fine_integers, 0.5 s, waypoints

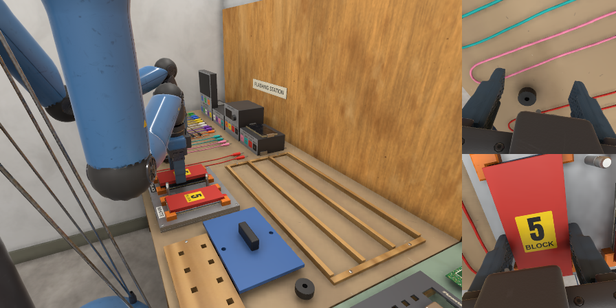R 342 -81 34, 0 0 -100, -61 -79 0, 65. L 520 80 76, 0 0 -100, 35 -94 0, 76. Base. Camera -176 -556 405, 79 45 -42, 48 -88 -2
34163,-8050,3366,-29722,10113,-16,6544,51962,8021,7606,-30903,-5641,-51,7624,0,0,0

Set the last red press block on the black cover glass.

34178,-8044,2577,-29841,10008,48,5752,51953,8007,7612,-30904,-5641,-54,7624,0,15,-1
